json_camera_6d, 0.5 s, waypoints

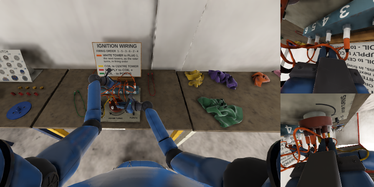R -157 86 788, -90 1 43, -28 76 -59, 13. L -186 -86 898, 52 2 85, -70 -57 44, 13. Base. Head 0 52. Camera 780, 0 -62 -79
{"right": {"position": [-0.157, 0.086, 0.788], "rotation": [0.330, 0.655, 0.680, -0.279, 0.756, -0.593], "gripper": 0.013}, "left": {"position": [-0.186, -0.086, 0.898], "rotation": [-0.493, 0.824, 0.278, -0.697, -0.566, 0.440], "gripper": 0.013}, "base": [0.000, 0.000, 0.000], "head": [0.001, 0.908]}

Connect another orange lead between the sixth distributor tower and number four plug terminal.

{"right": {"position": [-0.158, 0.091, 0.796], "rotation": [0.330, 0.655, 0.679, -0.279, 0.755, -0.593], "gripper": 0.000}, "left": {"position": [-0.187, -0.081, 0.906], "rotation": [-0.492, 0.824, 0.280, -0.696, -0.566, 0.441], "gripper": 0.000}, "base": [0.000, 0.000, 0.000], "head": [0.002, 0.908]}
